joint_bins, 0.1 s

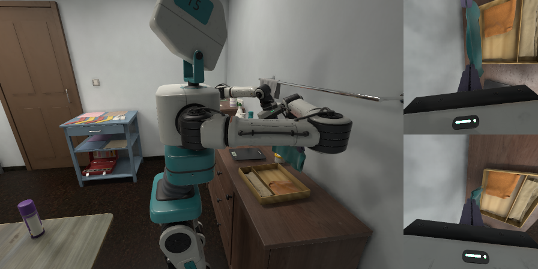R joints 92 25 -89 100 -110 72 -11, 548 -12 218, 44 23 -87, -90 7 -43, 2. L joints 89 44 -83 108 -109 80 -21, 546 159 221, 42 -10 -90, -91 -10 -41, 2. Torso joints 398. Base. Camera -10 -725 588, 14 93 -35, 99 -15 -2

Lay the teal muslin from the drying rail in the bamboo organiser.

124 126 127 119 129 124 121 0 124 125 126 121 126 124 125 0 128 128 128 128
